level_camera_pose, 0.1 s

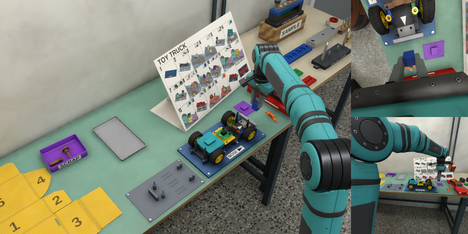R 314 982 1095, -1 100 0, -64 0 77, 25. Camera 1098, -1 70 72, 100 1 0
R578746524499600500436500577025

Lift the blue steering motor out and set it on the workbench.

R582758527500600500436500577014
